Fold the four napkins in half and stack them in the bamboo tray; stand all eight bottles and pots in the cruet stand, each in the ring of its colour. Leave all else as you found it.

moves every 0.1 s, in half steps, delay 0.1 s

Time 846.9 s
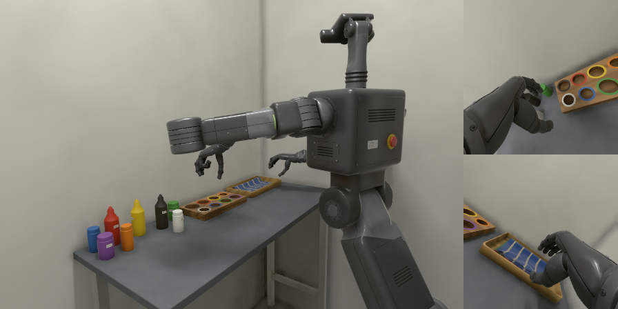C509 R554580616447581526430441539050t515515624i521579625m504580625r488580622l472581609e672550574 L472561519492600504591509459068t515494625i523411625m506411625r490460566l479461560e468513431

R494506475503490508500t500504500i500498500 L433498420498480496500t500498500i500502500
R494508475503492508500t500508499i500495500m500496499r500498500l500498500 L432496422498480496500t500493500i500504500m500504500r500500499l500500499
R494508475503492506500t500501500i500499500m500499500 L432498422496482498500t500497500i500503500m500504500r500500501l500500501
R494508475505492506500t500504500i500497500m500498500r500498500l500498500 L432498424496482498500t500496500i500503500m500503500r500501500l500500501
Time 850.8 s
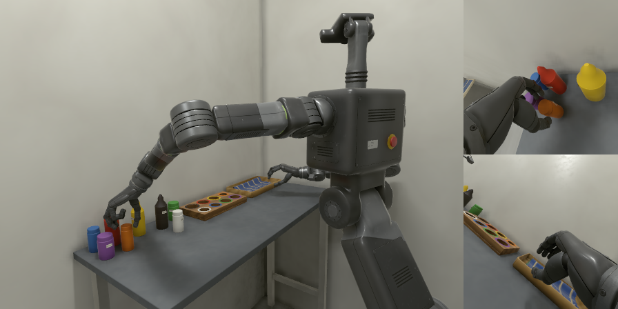C509 R548588595425563518438423514031t515524624i521570625m504570625r488571622l472573609e672564561 L408590468500600500600500503049t515485624i523421625m506421625r490460566l478461560e476507412

L502516500
L502508502
hold
hold
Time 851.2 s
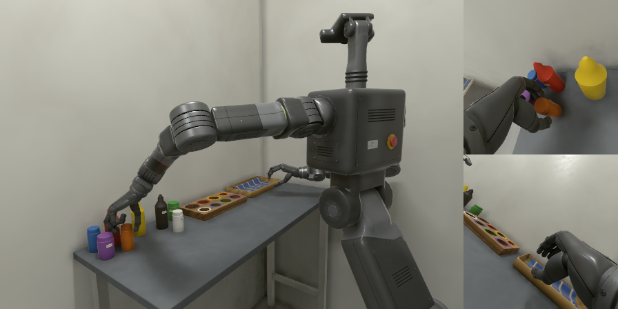C509 R548588595425563518438423514031t515524624i521570625m504570625r488571622l472573609e672564561 L408593468500600500600500504049t515485624i523421625m506422625r490460566l478461560e475508413

Lt500498500i500501500m500501500
Lt500495500i500505500m500504500
Lm500504500
Lt500496500i500505500m500504500
Lt500496500i500505500m500504500
Li500505500m500504500
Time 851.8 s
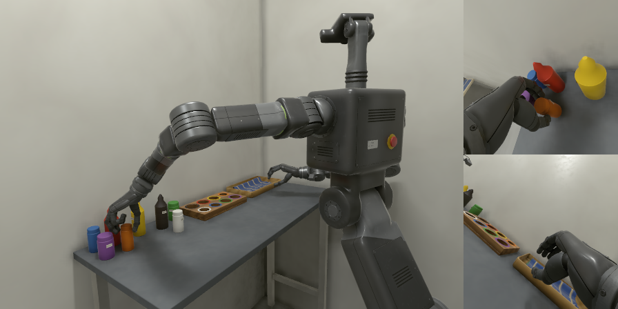C509 R548588595425563518438423514031t515524624i521570625m504570625r488571622l472573609e672564561 L408593468500600500600500504039t515481624i523427625m506426625r490460566l478461560e475508413

Lt500496500i500504500m500504500
Lt500501500i501500500m500504500
Li500499500m500504500
Lm500504500
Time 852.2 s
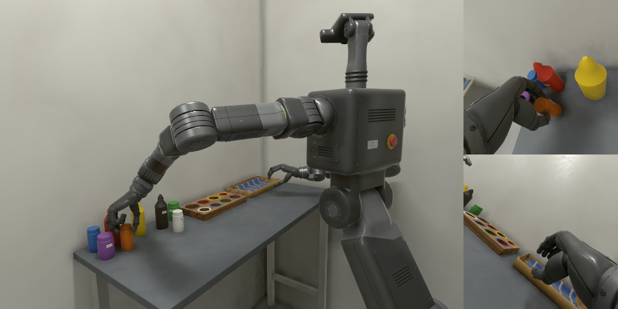C509 R548588595425563518438423514031t515524624i521570625m504570625r488571622l472573609e672564561 L408593468500600500600500504035t515480624i524429625m506431625r490460566l478461560e475508413

Lt500497500i500501500m501500500
Lt500492499i500504499m500500499r500500499l501500499
Lt500493499i500503499r500500497l501500497
Li500503499m500503499
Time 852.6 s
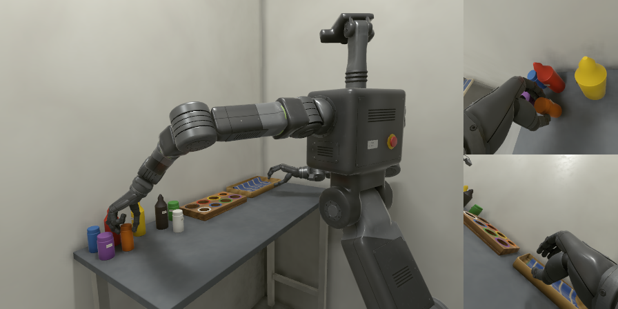C509 R548588595425563518438423514031t515524624i521570625m504570625r488571622l472573609e672564561 L408593468500600500600500504033t515478624i524430625m506431625r490460565l479461558e475508413

Lt501494499r500500497l500500497
Lt501493499i499504500m500504499r500500497l500500498
Ll501499498
Lt501492499r500500497l501499498
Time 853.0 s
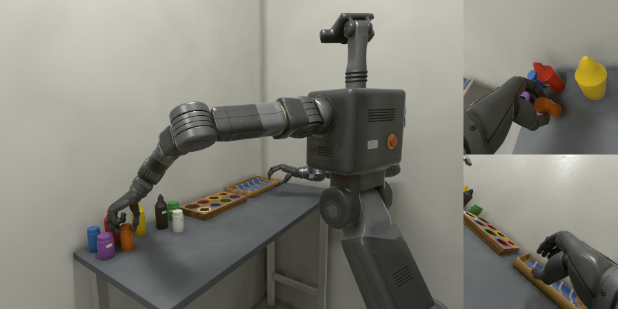C509 R548588595425563518438423514031t515524624i521570625m504570625r488571622l472573609e672564561 L408593468500600500600500504032t515478624i524430625m506432625r490460561l479461555e475508413

Li500504499l500499498
Lm500504499r500499497l500500498
L502492500i500505499l500499498
L502476500t500491498
L504454500r500499499l500499499
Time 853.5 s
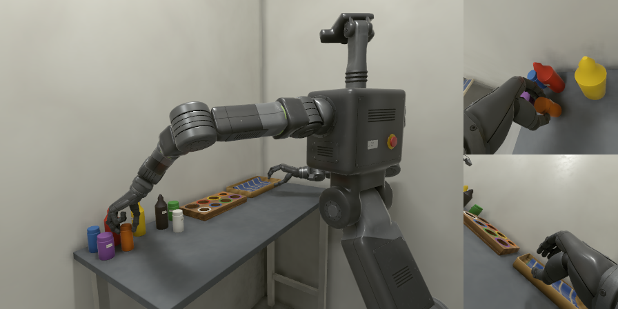C509 R548588595425564518438423514031t515524624i521570625m504570625r488571622l472573609e672564561 L408592468500600500600500504032t515478624i524430625m506432625r490459558l479459552e475508412

L510430503l500499499
L520416506500504500500t501491498i499505499r500499499
L531414513500508500500r499499499
L544422522500510500500m500505499r499499499
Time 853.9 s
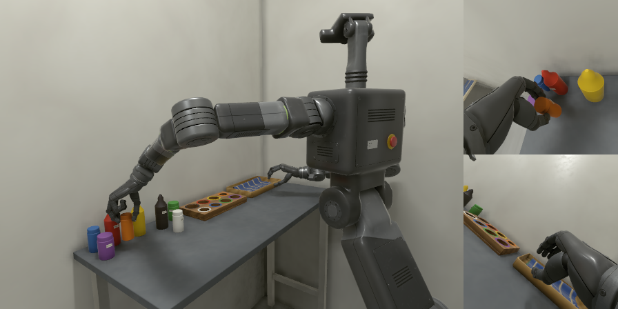C509 R548588595425563518438423514031t515524624i521570625m504570625r488571622l472573609e672564561 L410579469500600500600500502032t515478624i524430625m506432625r490458557l478458551e479504407

L557436535500512500500t501490499r500499499
L566448548500514498500
L566466554498516498500t501490498
L563478562500516500500
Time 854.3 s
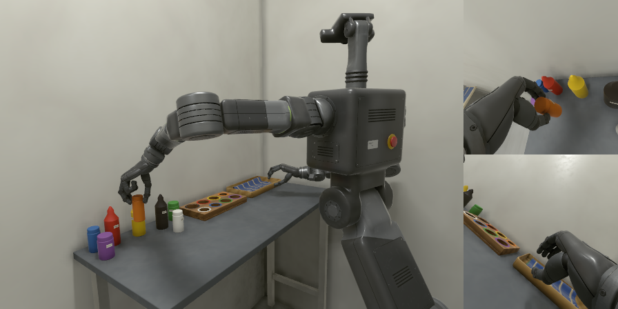C509 R548588595425563518438423513031t515524624i521570625m504570625r488571622l472573609e672564561 L421568476500600500600500494032t515478625i524430625m506432625r490457556l478458551e480502405

L563488566500516500500
L562490568500516500500
L562492570500516500500
L564492570500518500500
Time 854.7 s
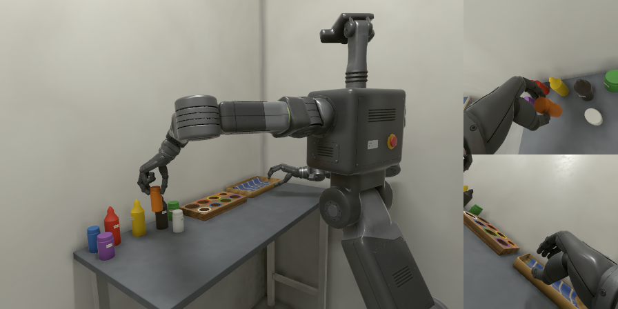C509 R548588595425564518438423514031t515524624i521570625m504570625r488571622l472573609e672564561 L434565490500600500598500482031t515478624i524430625m506432625r490457556l478458551e477504409

L564494572500518498500
L564496572500518498500
L560496571500516500500
L558498571500516500500e473514554
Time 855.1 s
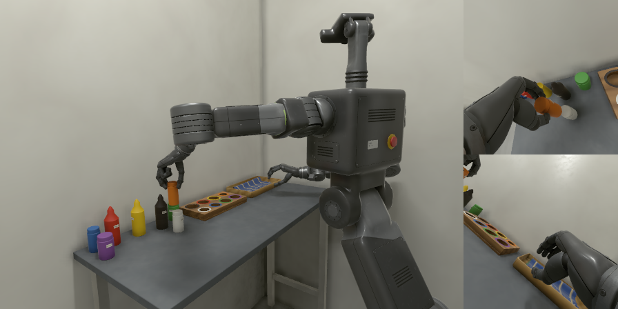C509 R548588595425563518438423513031t515524624i521570625m504570625r488571622l472573609e672564561 L444565502500600500596500472031t515478624i524430625m506432625r490457556l478458551e473508417

L556500575500516500500e477518560
L552498577500518500500e478518566
L550502577500518500500e480520567
L547500578500516500500
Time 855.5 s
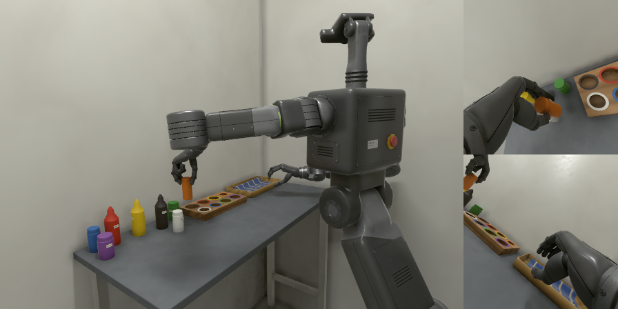C509 R548588595425564518438423514031t515524624i521570625m504570625r488571622l472573609e671564561 L455565516500600499592500461031t515478624i524430625m506432625r490457556l478458551e469512429

L547500582500516500500
L545500582500516500500
L543502580500518500500
L539502580502516500500
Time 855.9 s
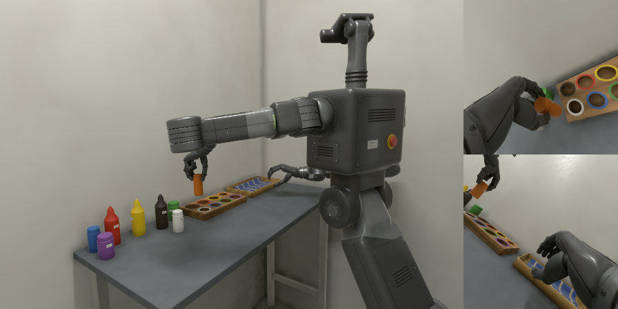C509 R548588596425563518438423514031t515524624i521570625m504570625r488571622l472573609e671564561 L463566532500600499587500451031t515478624i524430625m506432625r490457556l478458551e466516445

L539502582502516500500
L537502581502516500500
L535502583500518500500e507508581
L533502585500518500500e509502579
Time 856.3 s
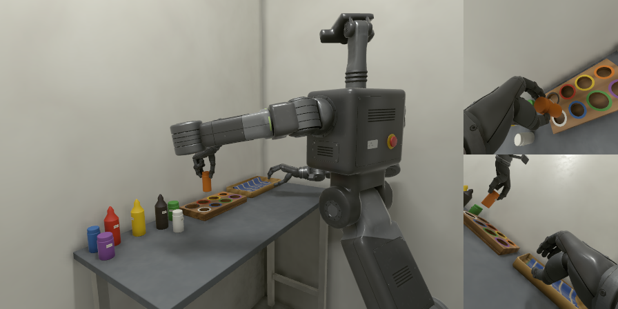C509 R548588596425564518438423514031t515524624i521570625m504570625r488571622l472573609e671564561 L470567548500600500581500442031t515478624i524430625m506432625r490457556l478458551e466519460

L531504587500518500500
L529506587502516500500
L527506587502516500500
L527506585502516500500
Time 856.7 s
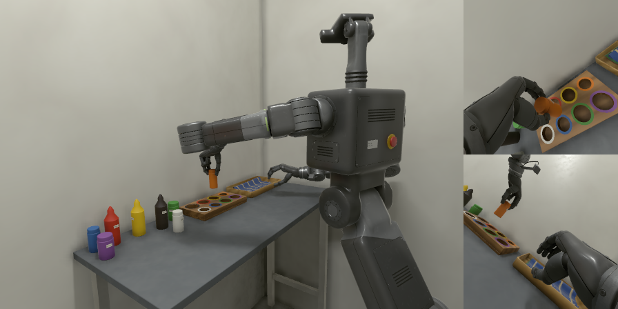C509 R548588596425564518438423514031t515524624i521570625m504570625r488571622l472573609e672564561 L475568565500600499574499433031t515478624i524430625m506432625r490457556l478458551e469520475

L527508583502516500500
L529514583502516500500
L535522585500516500500
L535530579500514500500
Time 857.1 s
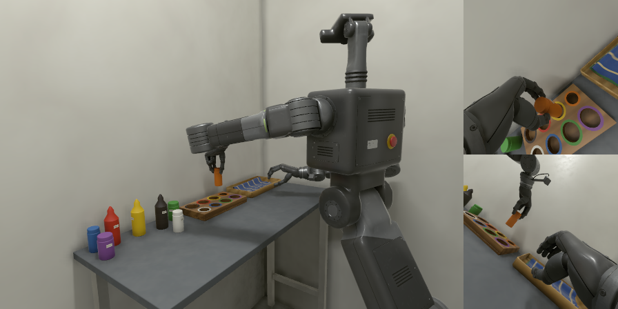C509 R548588596425563518438423514031t515524624i521570625m504570625r488571622l472573609e672564561 L480571582500600499566499425031t515478624i524430625m506432625r490457556l478458551e475522489

L527536557502512500500e532512551
L514538529502508502500
L503536508
L500530498502502500500
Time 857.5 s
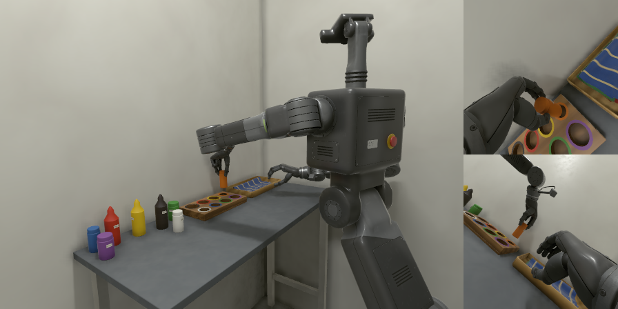C509 R548588596425563518438423514031t515524624i521570625m504570625r488571622l472573609e672564561 L485579592500600499561499420031t515478624i524430625m506432625r490457556l478458551e480525496

hold
L500504496
hold
L500498498
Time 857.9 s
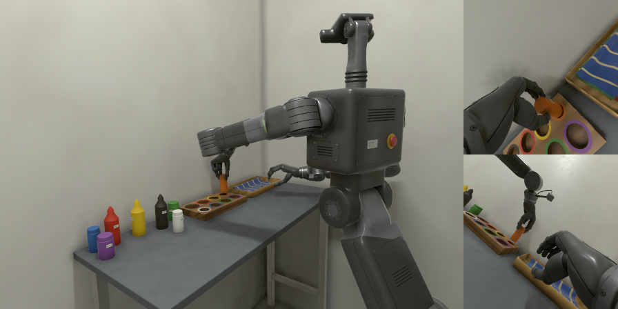C509 R548588596425563518438423514031t515524624i521570625m504570625r488571622l472573609e672564561 L485581592500600500560500420031t515478624i524430625m506432625r490457556l478458551e480526495

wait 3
L498498496
L499498494
hold
hold
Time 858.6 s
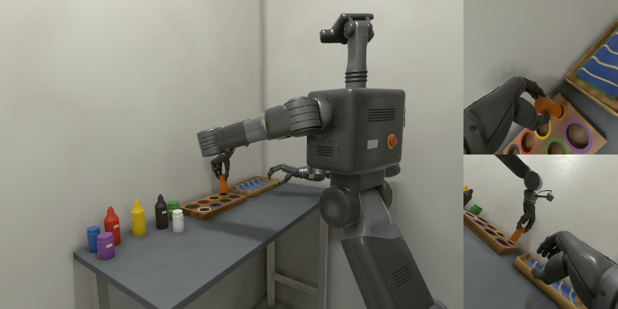C509 R548588596425563518438423514031t515524624i521570625m504570625r488571622l472573609e672564561 L484581592500600500560500420031t515478624i524430625m506432625r490457556l478458551e480526495

Lm499506498
hold
L500500500
L500502500
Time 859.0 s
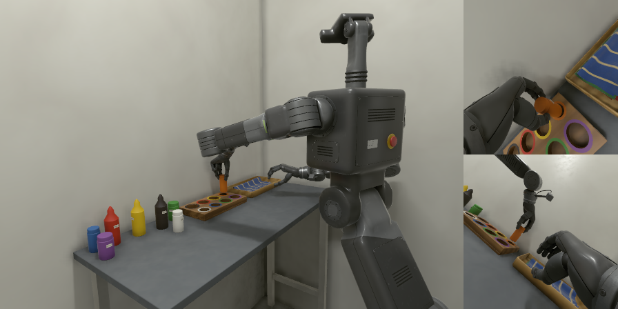C509 R548588596425563518438423514031t515524624i521570625m504570625r488571622l472573609e672564561 L484581592500600500560500420031t515478624i524430625m506432625r490457556l478458551e480526495

L500504502
L500504500
L500506500
L500508498
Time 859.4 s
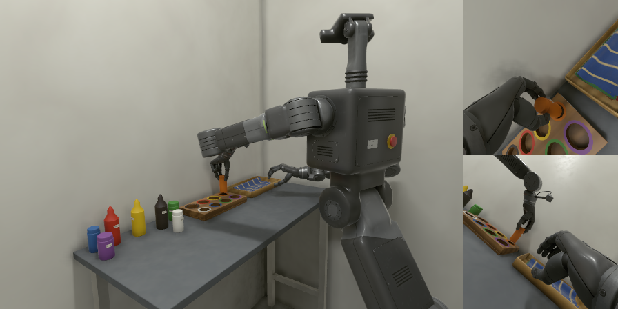C509 R548588596425563518438423514031t515524624i521570625m504570625r488571622l472573609e672564561 L484583592500600500560500420031t515478624i524430625m505432625r490457556l478458551e480527495

L500510498
L500510498
L500512498
L500514498
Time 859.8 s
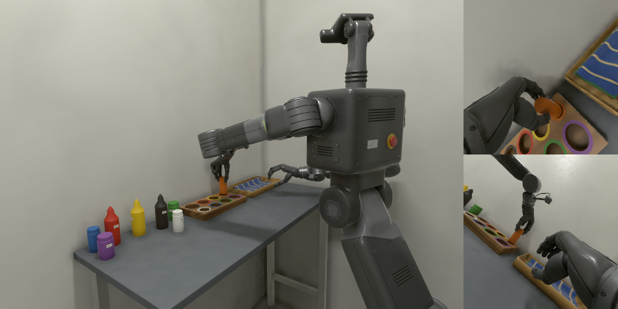C509 R548588596425563518438423514031t515524624i521570625m504570625r488571622l472573609e672564561 L484585592500600500560500420031t515478624i524430625m505432625r490457556l478458551e481528495

L500516498
L500514498
L500514498
L500512498
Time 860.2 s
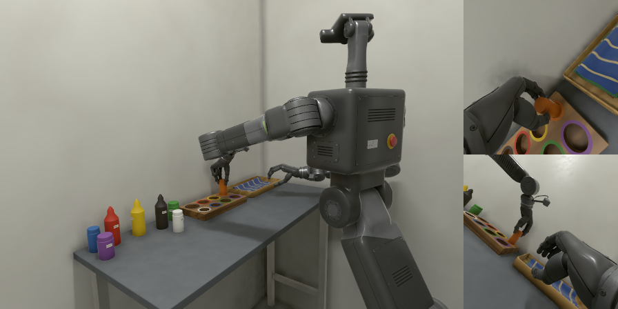C509 R548588596425563518438423514031t515524624i521570625m504570625r488571622l472573609e672564561 L484588592500600500560500420031t515478624i524430625m505432625r490457556l478458551e482530495

L500510498
L500508498
hold
L500500496
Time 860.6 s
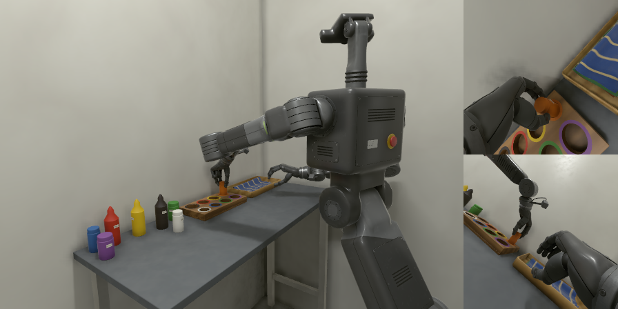C509 R548588596425563518438423514031t515524624i521570625m504570625r488571622l472573609e672564561 L484591592500600500560500420031t515478624i524430625m505432625r490457556l478458551e482531495

hold
hold
Lt499490498
hold
